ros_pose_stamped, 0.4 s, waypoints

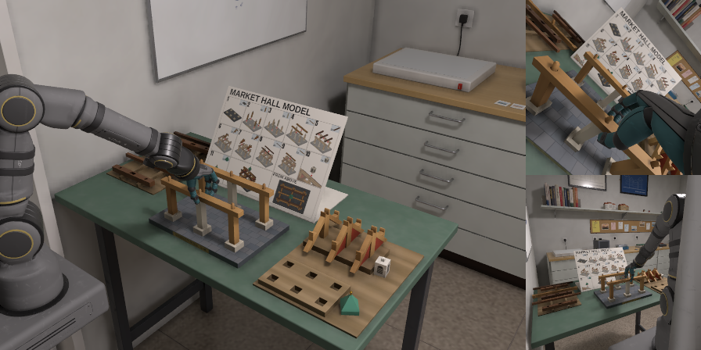R 478 -105 129, 8 4 -100, 100 1 8, 29, tips 13 19 105, 17 60 106, 3 60 105. Base. Camera -319 -925 803, 69 54 -48, 62 -79 0
pose: {position: {x: 0.4785, y: -0.1049, z: 0.1291}, orientation: {x: 0.703, y: 0.710, z: 0.041, w: 0.015}}
gripper: {position: 0.0287}
thumb: {thumb_x: 0.0126, thumb_y: 0.0186, thumb_z: 0.1045}
index: {index_x: 0.0174, index_y: 0.0599, index_z: 0.1057}
middle: {middle_x: 0.0033, middle_y: 0.0600, middle_z: 0.1052}
base: {forward: 0.0000, left: 0.0000, turn_left: 0.000}

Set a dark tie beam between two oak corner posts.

pose: {position: {x: 0.4804, y: -0.1001, z: 0.1605}, orientation: {x: 0.703, y: 0.710, z: 0.041, w: 0.015}}
gripper: {position: 0.0290}
thumb: {thumb_x: 0.0128, thumb_y: 0.0182, thumb_z: 0.1046}
index: {index_x: 0.0174, index_y: 0.0600, index_z: 0.1057}
middle: {middle_x: 0.0034, middle_y: 0.0601, middle_z: 0.1051}
base: {forward: -0.0002, left: -0.0002, turn_left: 0.000}
